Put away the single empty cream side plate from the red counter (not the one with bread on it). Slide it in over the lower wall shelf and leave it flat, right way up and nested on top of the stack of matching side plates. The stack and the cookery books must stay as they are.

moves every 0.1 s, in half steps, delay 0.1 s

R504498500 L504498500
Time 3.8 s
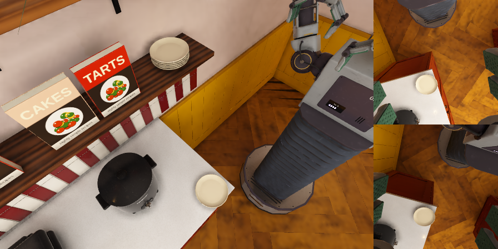C557 R591595399500600500570500428112e610587484 L607595342499600500569500428112e697574316

R494510500498502500500e476510505
R476528501494506498500e442528515
R456548503492510496500e431544524
R440566501488514496500
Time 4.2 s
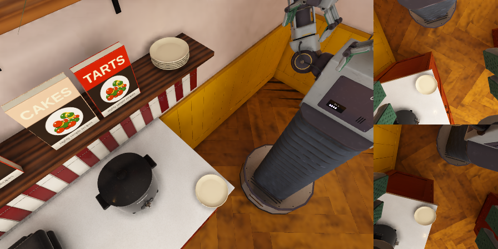C557 R587600399501600497567497426112e605590486 L607595342499600500569501428112e697574316

R438576499486516496500
R442580497486516496500 L506496500
R446582491484514496500e457558529
R450582487484514496500e459562527
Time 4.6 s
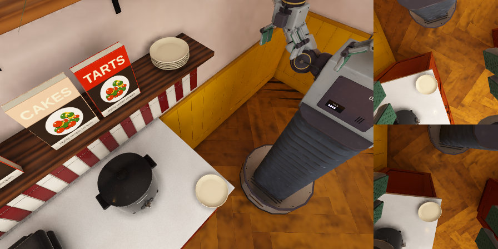C557 R572617398504599487558487420112e593602493 L606595342500600500569500428112e697574316

R452584485484514496500e457568525
R452588483484512496500e457574523
R454588483484512498500e460576519
R458586481484512498500e466576517
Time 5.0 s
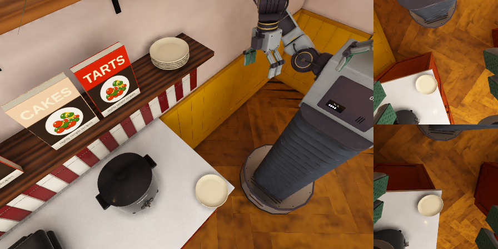C557 R561637395507596474549474417112e584617499 L607595342499600500569501428112e697574316

R465584477484512498500e482560516
R469584475484510498500e506528514
R471584473484510498500e516510514
R473586471484512498500
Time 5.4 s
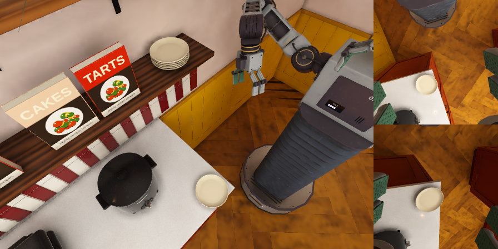C557 R551659389508592461540461417112e581629503 L607595342500600500569500428112e698574316

R473588469484514498500
R473592469484514498500
R473594467484514498500e496494494
R475592465484514498500e488494490
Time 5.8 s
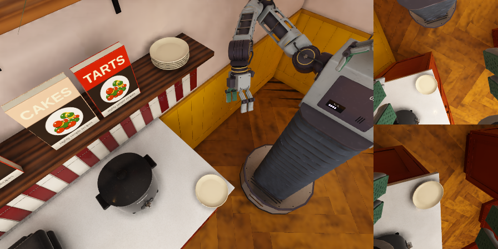C557 R546677382507587451532451419112e581631504 L607595342499600500569500428112e698574316

R479592463484514498500
R483590462484516498500
R483592460486516498500
R483590458486518498500
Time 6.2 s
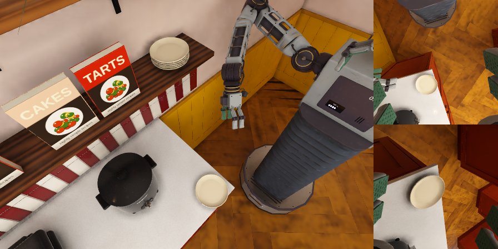C557 R541697374504580441522441422112e576633501 L607595342499600500569500428112e697574316

R485590458486520498500
R487590458488520498500
R487590456490520496500
R487588454490524496500
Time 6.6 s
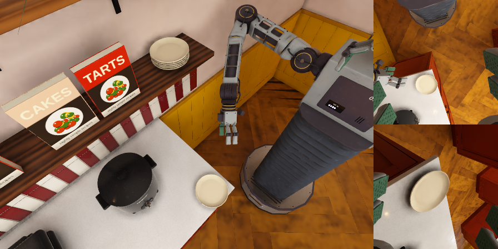C557 R537718364498574433510434426112e566644496 L607595342499600500569500428112e698574316

R489586454492526496500
R489580456494526496500
R489574458496526496500
R491560466498524496500
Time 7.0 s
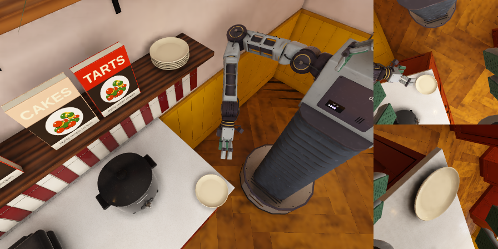C557 R535739352489571430492429430112e559670487 L607595342499600500569500428112e698574316

R493544476500520496500
R496522490500512498500
hold
hold
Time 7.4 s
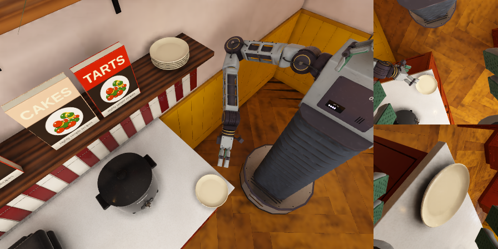C557 R534745349485571431484429431112e558678484 L607595342499600500569500428112e698574316

hold
R502498500
hold
hold
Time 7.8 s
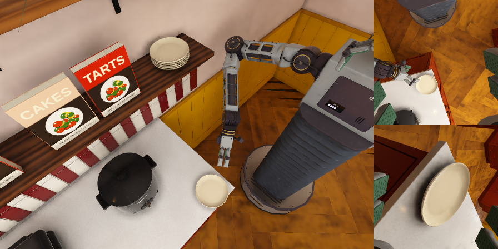C557 R533745349484571431484429431112e559678484 L607595342499600500569500428112e698574316

R504494500
hold
hold
R502500498500500500460
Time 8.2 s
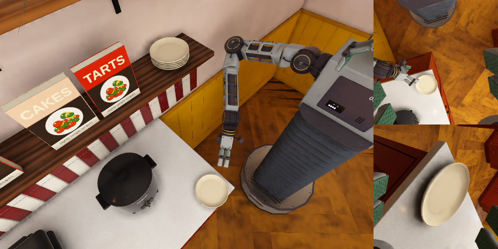C557 R534745349484571431484429431112e559678484 L607595342499600500569500428112e698574316

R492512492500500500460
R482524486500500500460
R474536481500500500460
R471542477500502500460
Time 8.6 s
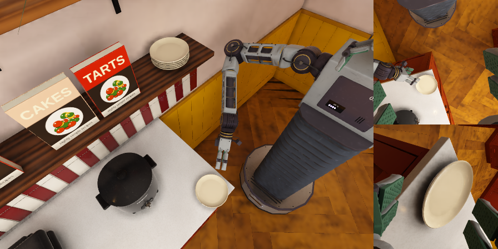C557 R530749347484571431484429431076e558682482 L607595342499600500569500428112e698574316

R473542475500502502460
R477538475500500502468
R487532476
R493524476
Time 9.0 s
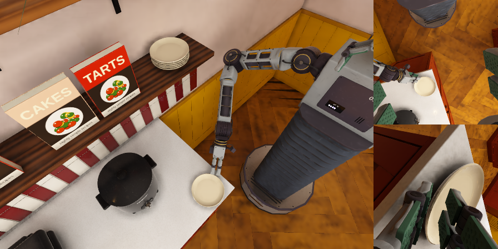C557 R524759340484571431484429431020e558693474 L607595342499600500569500428112e698574316

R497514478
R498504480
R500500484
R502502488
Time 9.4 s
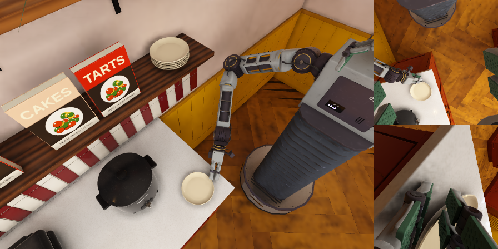C557 R523762336484570431484429431020e558697471 L607595342499600500569500428112e698574316

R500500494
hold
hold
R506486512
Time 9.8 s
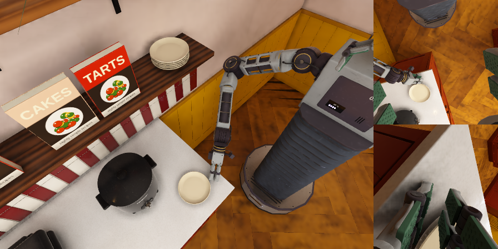C557 R523762335484571431484429431020e558698469 L607595342499600500569500428112e697574316

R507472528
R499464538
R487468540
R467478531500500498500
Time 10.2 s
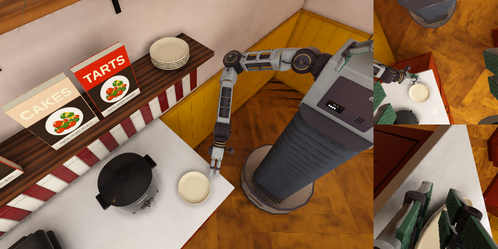C557 R522757341484571431484429431020e558693474 L607595342500600500569500428112e697574316

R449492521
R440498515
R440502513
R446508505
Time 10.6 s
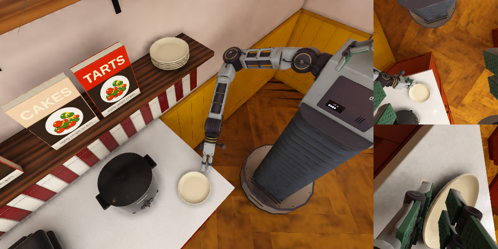C557 R509756346484571431483429431020e556689475 L607595342499600500569500428112e698574316

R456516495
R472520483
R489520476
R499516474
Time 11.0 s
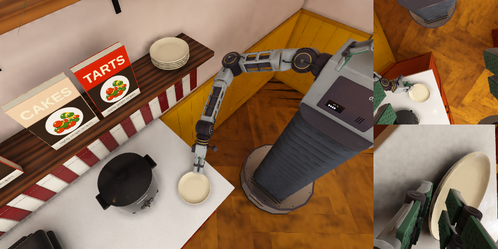C557 R502760344485571431483429431020e556693471 L607595342499600500569500428112e698574316

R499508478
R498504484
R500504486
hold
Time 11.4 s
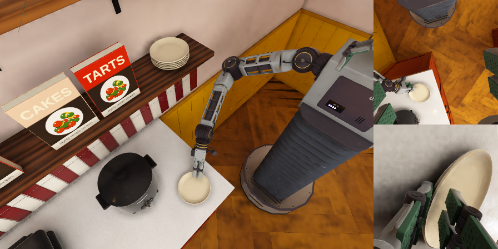C557 R500762340484571431483429431020e555696466 L607594342499600500569500428112e698574316

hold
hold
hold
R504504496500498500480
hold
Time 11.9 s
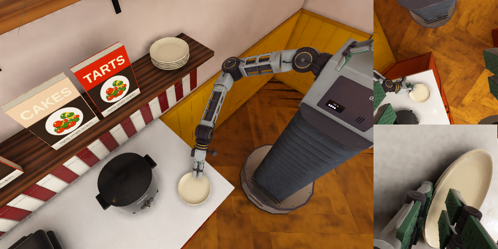C557 R500762340484571431483430431020e555697465 L607595342499600500569500428112e697574316

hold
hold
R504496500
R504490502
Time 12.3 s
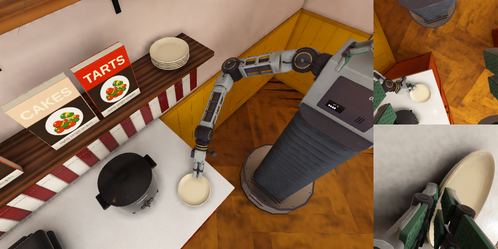C557 R500763339484571431484429431008e555697465 L607595342500600500569500428112e698574316

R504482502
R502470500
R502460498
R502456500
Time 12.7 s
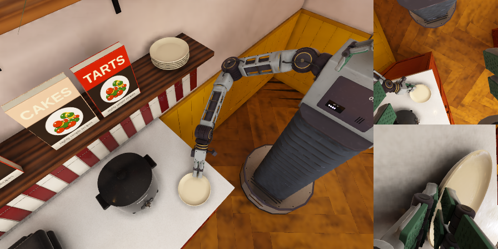C557 R501760339484571432484430431008e555696466 L607595342499600500569500428112e698574316

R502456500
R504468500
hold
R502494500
